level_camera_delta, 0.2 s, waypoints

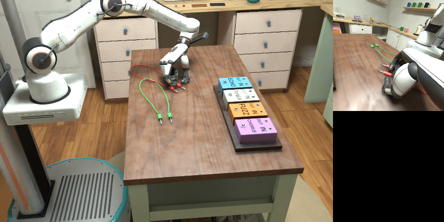R 32 741 1275, 11 89 -44, -78 -19 -60, 11, tips 24 43 155, 25 90 156, 9 62 105, -14 57 94, -30 56 84. Camera 1605, -2 57 82, 100 3 0

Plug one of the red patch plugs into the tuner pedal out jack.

R504505504500499500501t500500500i500500500m500500500r500500500l500500499
